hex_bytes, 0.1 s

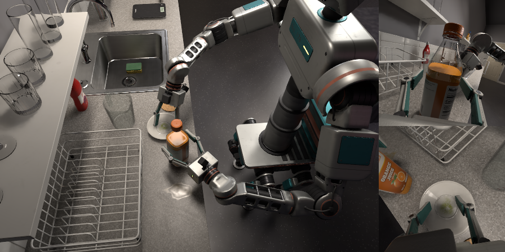R -106 932 705, -23 88 -41, -87 0 49, 78. L -49 848 567, -66 0 75, 75 -1 66, 104. Camera 960, 0 80 60, 100 0 0

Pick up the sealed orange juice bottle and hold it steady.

80080080080080080075F8027FD805808808807479
